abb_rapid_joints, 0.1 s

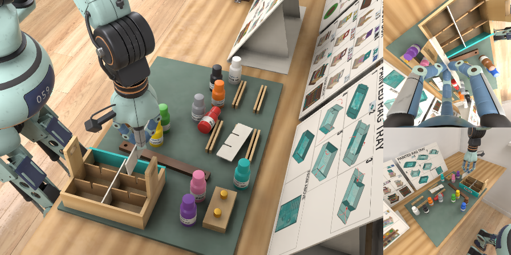R joints 29 26 98 10 51 -152, 435 -226 178, 1 7 -100, -45 89 6, 3, tips 0 -9 145, 9 6 146, -8 4 144. Torso joints 270. Base. Camera 676 -772 821, -17 68 -72, 97 26 2
MoveAbsJ [29.0,25.8,98.1,10.2,50.9,-152.3], vmax, fine, tool0;
g_MoveTo 2.6;
Set_thumb [0.0,-8.5,145.5];
Set_index [9.3,5.6,145.7];
Set_middle [-7.6,3.8,144.2];
Set_torso [269.6];
Set_base [0.0,0.0,0.0];

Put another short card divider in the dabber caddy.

MoveAbsJ [31.3,29.8,99.0,11.7,46.9,-156.7], vmax, fine, tool0;
g_MoveTo 0.0;
Set_thumb [0.0,-6.0,143.5];
Set_index [4.0,1.1,142.6];
Set_middle [-3.9,3.6,142.4];
Set_base [0.1,0.1,0.0];
